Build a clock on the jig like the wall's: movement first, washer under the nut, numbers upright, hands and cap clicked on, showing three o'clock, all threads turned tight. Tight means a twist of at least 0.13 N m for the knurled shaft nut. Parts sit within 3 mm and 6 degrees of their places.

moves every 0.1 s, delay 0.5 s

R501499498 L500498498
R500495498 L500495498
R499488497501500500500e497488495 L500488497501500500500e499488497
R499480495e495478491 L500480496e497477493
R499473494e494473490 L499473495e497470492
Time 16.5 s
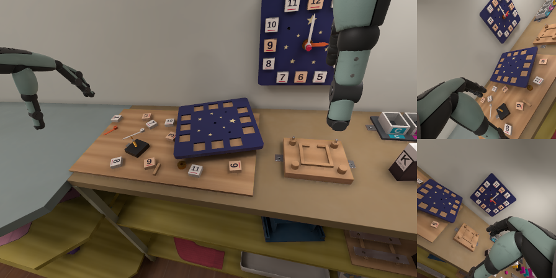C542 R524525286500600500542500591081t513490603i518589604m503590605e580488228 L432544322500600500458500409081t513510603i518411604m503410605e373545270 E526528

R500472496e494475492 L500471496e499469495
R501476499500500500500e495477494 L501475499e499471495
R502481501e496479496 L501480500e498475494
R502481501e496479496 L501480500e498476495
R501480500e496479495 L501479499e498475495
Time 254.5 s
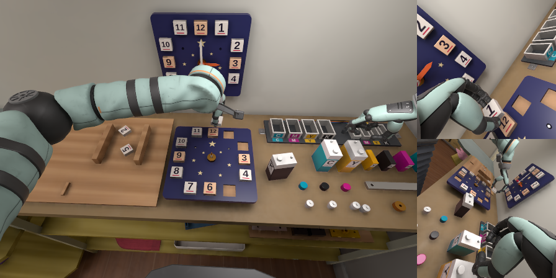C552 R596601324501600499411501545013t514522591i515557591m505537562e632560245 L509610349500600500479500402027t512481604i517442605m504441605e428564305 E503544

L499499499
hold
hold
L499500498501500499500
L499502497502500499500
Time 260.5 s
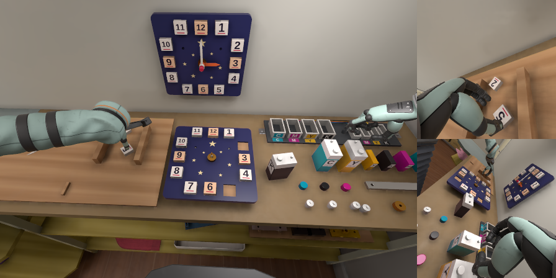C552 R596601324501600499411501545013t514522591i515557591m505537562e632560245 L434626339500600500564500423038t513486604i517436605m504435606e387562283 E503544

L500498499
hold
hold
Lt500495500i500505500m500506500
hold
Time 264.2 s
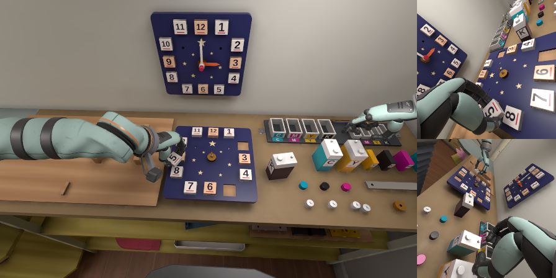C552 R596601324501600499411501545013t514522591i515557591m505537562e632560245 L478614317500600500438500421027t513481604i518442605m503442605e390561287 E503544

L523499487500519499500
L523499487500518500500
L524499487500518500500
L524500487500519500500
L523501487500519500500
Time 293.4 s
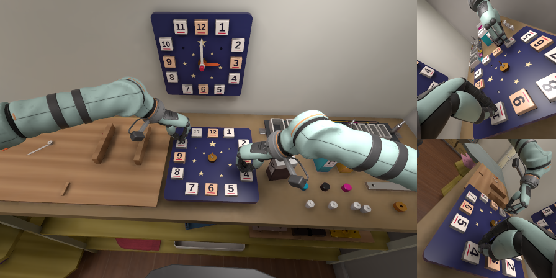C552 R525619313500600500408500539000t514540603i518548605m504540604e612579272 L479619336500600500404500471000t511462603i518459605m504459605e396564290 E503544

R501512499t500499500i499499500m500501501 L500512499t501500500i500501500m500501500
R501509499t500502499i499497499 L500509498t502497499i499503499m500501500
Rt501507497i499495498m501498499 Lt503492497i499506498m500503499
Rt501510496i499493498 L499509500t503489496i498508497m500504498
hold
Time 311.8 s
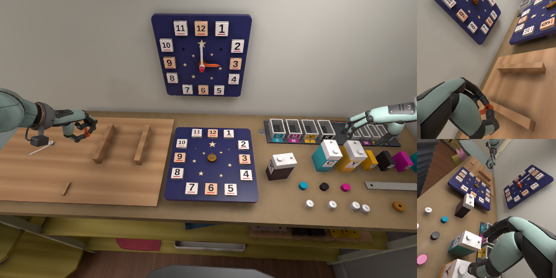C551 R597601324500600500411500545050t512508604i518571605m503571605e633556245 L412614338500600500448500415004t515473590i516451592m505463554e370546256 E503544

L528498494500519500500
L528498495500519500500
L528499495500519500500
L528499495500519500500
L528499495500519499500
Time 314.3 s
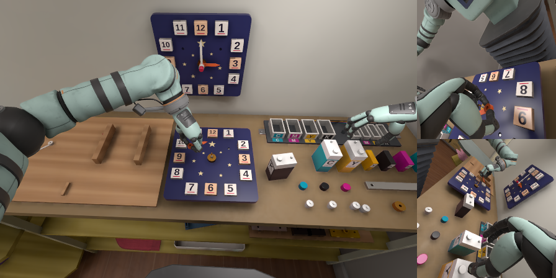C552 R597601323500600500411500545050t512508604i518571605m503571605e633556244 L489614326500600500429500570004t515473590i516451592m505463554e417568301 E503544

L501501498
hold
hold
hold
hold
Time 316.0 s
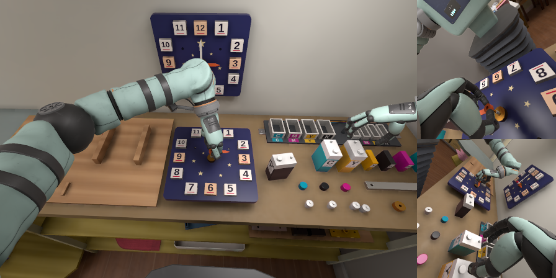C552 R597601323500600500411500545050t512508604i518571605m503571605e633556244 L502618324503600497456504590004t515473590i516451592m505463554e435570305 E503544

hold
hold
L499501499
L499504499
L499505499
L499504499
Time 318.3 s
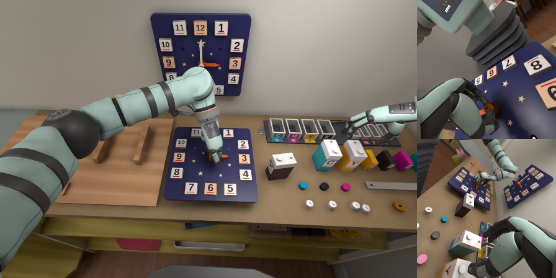C552 R597601323500600500411500545050t512508604i518571605m503571605e633556244 L502623324503600498457503590004t515473590i516451592m505463554e437573304 E503544

Li500496500m500500501
Lt499500500m500501504
L499495499501500501500i499498500m500500505
L499490500502500502500i499499500m500500505
L499489500502500502500m500500504
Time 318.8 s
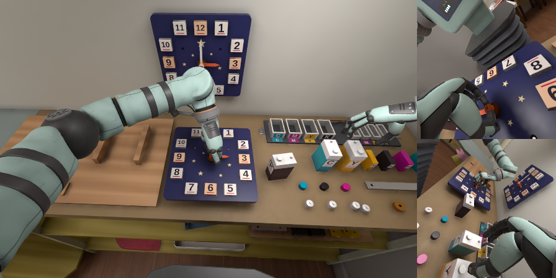C552 R597601323500600500411500545050t512508604i518571605m503571605e633556244 L502623324503600498457503590008t515476590i515449592m505463554e437573304 E503544

Lm500500503
hold
hold
Lt501495500i501505500m500500501
hold
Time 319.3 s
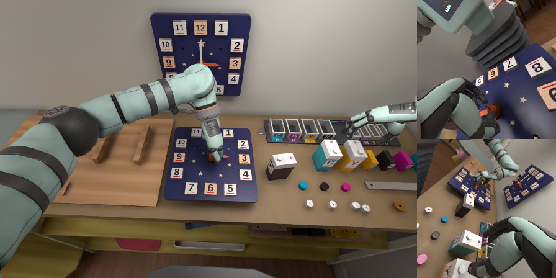C552 R597601323500600500411500545050t512508604i518571605m503571605e633556244 L502621325501600499457501590011t514477590i515445591m505463559e437572305 E503544

Lt500496500
Lt500498500i500504500
Lt500499500
Lt500499500
Lt500497500
Lt500500499i500502499
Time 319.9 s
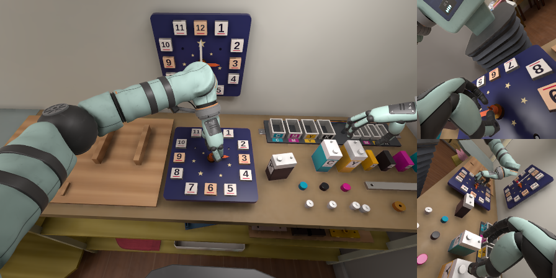C552 R597601323500600500411500545050t512508604i518571605m503571605e633556244 L502620325500600500457500590006t515474590i515448592m505463562e436571305 E503544

Lt500497498i501505498m500500499
Lt500501500i500501500m500500501
L499501499t500497499i500503499m500500499
L499505499t500499501i500498501m500500501
L499507499t500499501
L499507499
L499509499i499498502
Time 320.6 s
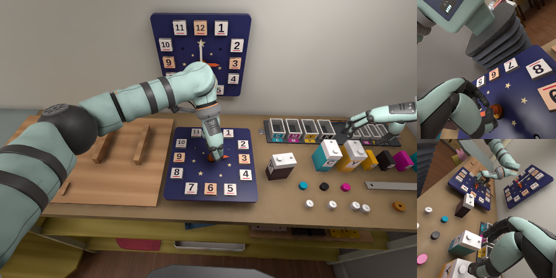C552 R597601323500600500411500545050t512508604i518571605m503571605e633556244 L502621325500600500457500590000t515470590i516453591m505463562e436571305 E503544

L499513499i499498502
L498514499t500499500i499500501
Lt500496499i500503500m500500498
Lt501492498i501506499m500500497
Lt501492499
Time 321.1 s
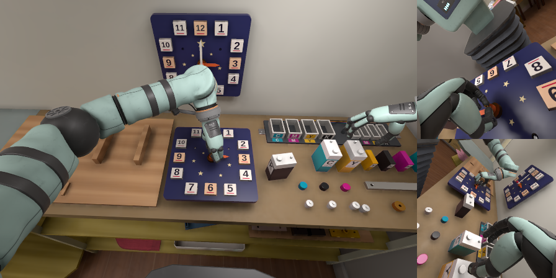C551 R597601324500600500411500545050t512508604i518571605m503571605e633556244 L502623325500600500457500590000t515469589i516454590m505463562e437572305 E503544

Lt501493500m500500497
L498506500t501495500i500503501m500500499
L498498500t500500502i499498503m500500501
L498489499t500507504i498492504m500500503
L499481499t499510504i498490503
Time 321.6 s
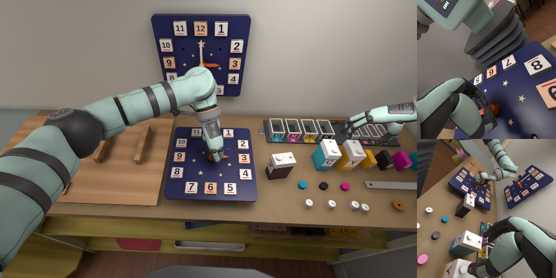C551 R597601324500600500411500545050t512508604i518571605m503571605e632557246 L503624326500600500457500590000t515469586i516454587m505463561e438573306 E503544

L499481498t500509502i499491502
Lt500505501m500500501
Lt500501500i500498500
hold
hold
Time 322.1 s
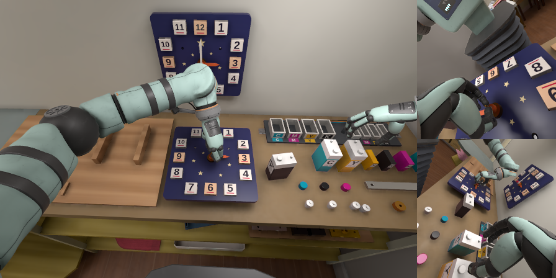C552 R597601323500600499411500545050t512508604i518571605m503571605e632556244 L502621325500600500457500590001t515471589i515451591m505463561e437571304 E503544

hold
L493492500501497500500t500502500i500499500
L486487501501493500500
L477491502500488500500e472494497
L470497503499483500500
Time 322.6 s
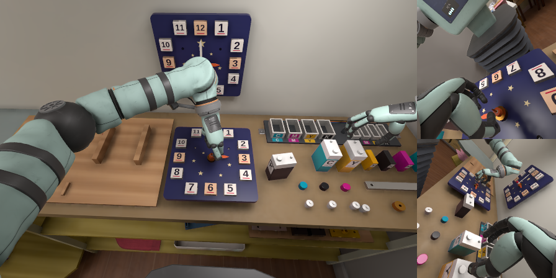C552 R597601323500600500411500545050t512508604i518571605m503571605e633556244 L502617325500600500457500590011t514477591i515444592m505463562e436569305 E503544

L467499504499481500500
L466499505500481500500
L467499504500482500500
L468499504500482500500
L468499504500482500500
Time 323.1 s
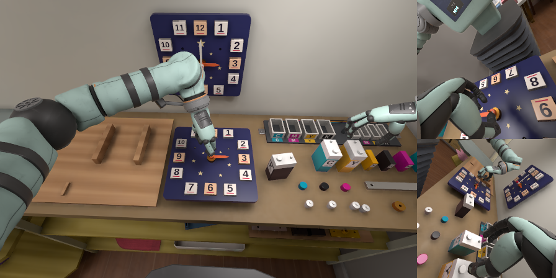C552 R597601323500600500411500545050t512508604i518571605m503571605e632556244 L495614326500600501445499584013t514478591i515443592m505463562e428567305 E503544

L467499504500482500500
L467499504500482500500
L467499504500481499500
L467499504499481499500
L467499504500482500500
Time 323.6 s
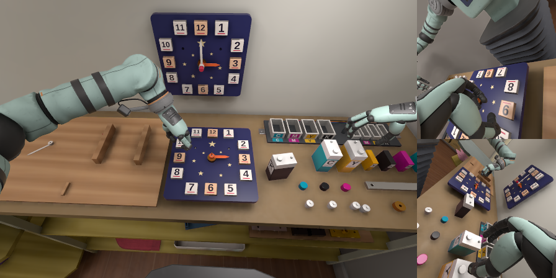C552 R597601323500600500411500545050t512508604i518571605m503571605e633556244 L478614329500600501419500559013t514478591i515443592m505463562e408567298 E503544

L468499504500482500500
L468499504500482500500
L468499504500482500500
L468499505500481500500e484489482
L468499505500481500500
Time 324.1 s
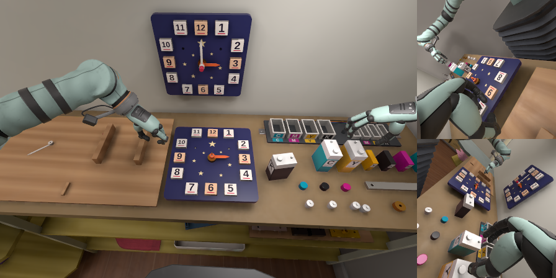C552 R597600323500600500411500545050t512508604i518571605m503571605e633556244 L460614332500600500404500527013t514478591i515443592m505463562e392566287 E503544

L468499504500482500500
L468499504500482500500
L468499504500482501500
L468498504500482501500
L468498504500481500500
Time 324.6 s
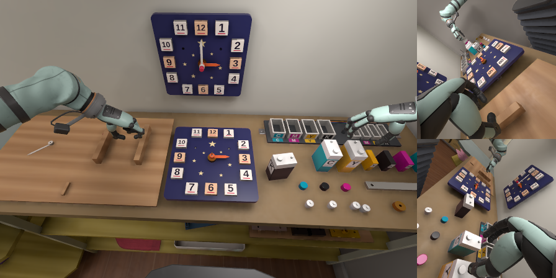C552 R597600324500600500411500545050t512508604i518571605m503571605e633556244 L442614335500600500400500491013t514478591i515443592m505463562e380561276 E503544

L468499504500481500500
L468499504500482500500
L468499504500482500500
L468499504501481500500
L468498504501481501500
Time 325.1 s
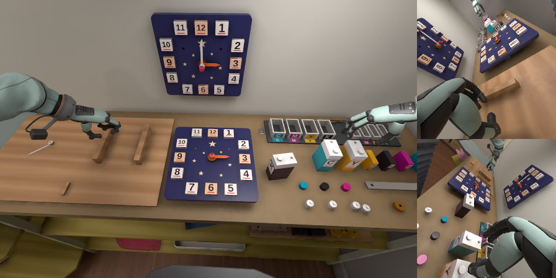C552 R597601324500600500411500545050t512508604i518571605m503571605e633556244 L425614338500600500409500457013t514478591i515443592m505463562e374556266 E503544

L468498504500482501500
L469499504500482500500
L469499504500481500500
L468500504500481500500
L468500504500482500500
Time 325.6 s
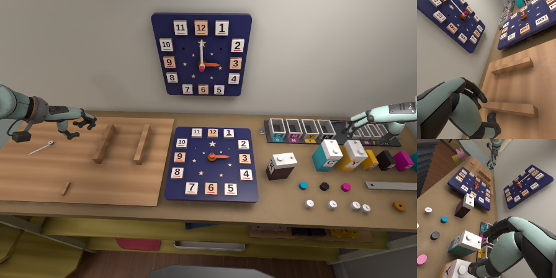C552 R597601324500600500411500545050t512508604i518571605m503571605e633556244 L407614340500600500430501428013t514478591i515443592m505463562e371551258 E503544

L468502504500482501500
L468503504501481501500
L469505504501481500500e500498503
L471507504500482500500
L474512504500482501500
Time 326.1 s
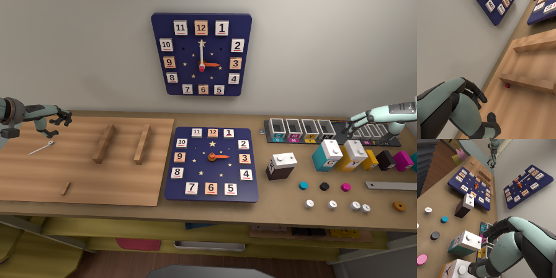C552 R597601324500600500411500545050t512508604i518571605m503571605e633556244 L389615343501600500460500409013t514478591i515443592m505463562e369547254 E503544

L477518503500482501500
L486521501500486500500
L494521500500492500500
L499513499500496501500
L500503499
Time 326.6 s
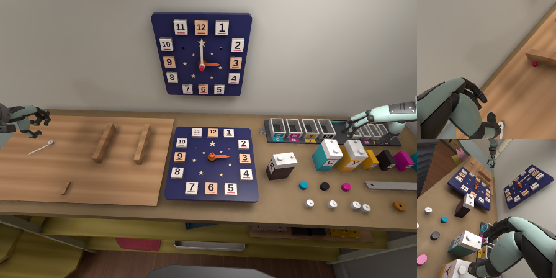C552 R597600324500600500411500545050t512508604i518571605m503571605e633556244 L373618346501600500494500400013t514478591i515443592m505463562e370546255 E503544

hold
hold
hold
hold
L501499499
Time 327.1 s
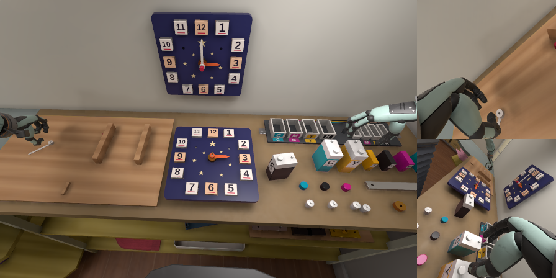C552 R597600324500600500411500545050t512508604i518571605m503571605e633556244 L367628347500600500512500401013t514478591i515443592m505463562e370551257 E503544

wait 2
L501498499
hold
L500500499
L500509499500499500500
L499518499500498500500
L499519500
L500514499
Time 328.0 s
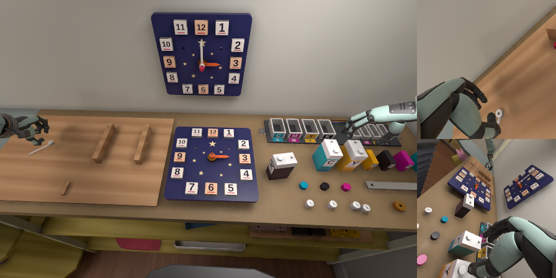C552 R597600324500600500411500545050t512508604i518571605m503571605e633556244 L367628347500600500512500401013t514478591i515443592m505463562e370551258 E503544

L500507499
hold
hold
hold
Lt500495500i500505500
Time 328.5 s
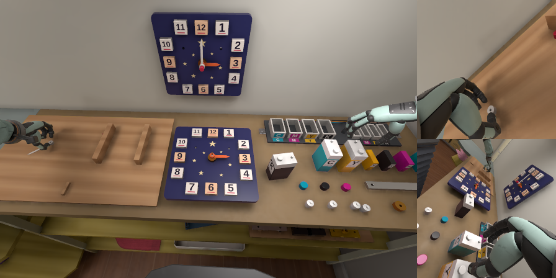C552 R597600324500600500411500545050t512508604i518571605m503571605e633556244 L367636347500600500514500401013t514478591i515443592m505463562e371555259 E503544

hold
Li500505500
Li501505500
Li501505500
Lt500499500i500505500
Lt500501499i500501499
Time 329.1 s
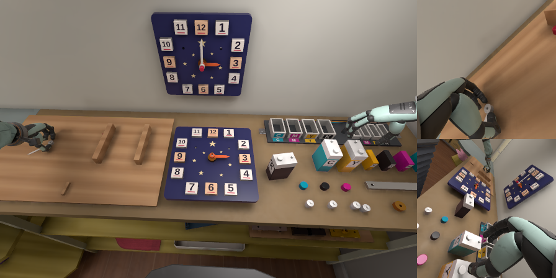C552 R597600324500600500411500545050t512508604i518571605m503571605e633556244 L367637347500600500514500401010t514477591i515445592m505463562e371557260 E503544

Lt501498498i501502498m500500498
L501492499500502500500i501502498m500500497
L501480498500504500500t501496498i501504498
L506469497501509500500i500503499m500500497
L512463496500515500500m500500497
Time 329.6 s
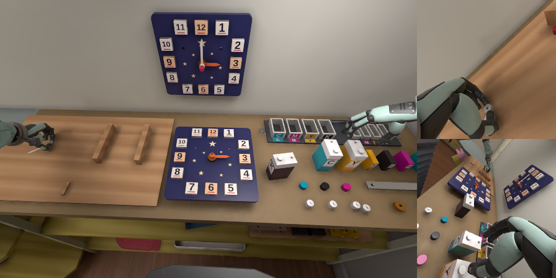C552 R597600324500600500411500545050t512508604i518571605m503571605e633556244 L367637347500600500514500401005t514474591i515451592m505463562e371557260 E503544

L520463496500518500500i500503499
L529469495500519500500m500500497
L536477493500519499500t500496499
L540484493500519499500
L541490492499519500500
